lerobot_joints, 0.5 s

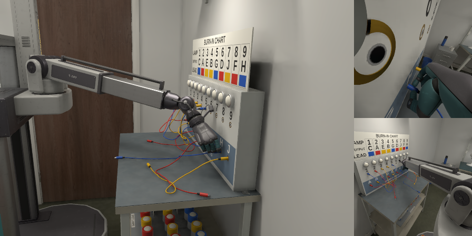R joints 36 80 281 -28 -43 80, 751 -555 92, 42 -3 -91, -4 -100 1, 0, tips 14 35 104, 19 58 103, 7 32 70, -8 28 64, -17 31 56. Torso joints 700. Base. Camera 329 -1456 469, 26 94 -23, 96 -26 2
{"j1.pos": 35.8, "j2.pos": 79.9, "j3.pos": 281.1, "j4.pos": -28.3, "j5.pos": -42.9, "j6.pos": 79.7, "grip.pos": 0, "thumb_x.pos": 13.7, "thumb_y.pos": 35.2, "thumb_z.pos": 104.3, "index_x.pos": 19.1, "index_y.pos": 58.3, "index_z.pos": 103.3, "middle_x.pos": 6.9, "middle_y.pos": 32.2, "middle_z.pos": 70.0, "ring_x.pos": -7.5, "ring_y.pos": 28.4, "ring_z.pos": 63.6, "little_x.pos": -16.7, "little_y.pos": 30.9, "little_z.pos": 55.7, "t1.pos": 699.9, "forward.pos": 0.0, "left.pos": 0.0, "turn_left.pos": 0.0}

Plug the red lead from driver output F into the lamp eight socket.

{"j1.pos": 35.9, "j2.pos": 80.1, "j3.pos": 278.7, "j4.pos": -28.0, "j5.pos": -43.0, "j6.pos": 79.3, "grip.pos": 8, "thumb_x.pos": 17.0, "thumb_y.pos": 28.8, "thumb_z.pos": 103.8, "index_x.pos": 17.3, "index_y.pos": 67.3, "index_z.pos": 105.4, "middle_x.pos": 5.9, "middle_y.pos": 35.3, "middle_z.pos": 82.8, "ring_x.pos": -8.7, "ring_y.pos": 30.5, "ring_z.pos": 75.8, "little_x.pos": -17.4, "little_y.pos": 31.3, "little_z.pos": 67.9, "t1.pos": 700.0, "forward.pos": -0.1, "left.pos": 0.0, "turn_left.pos": 0.0}
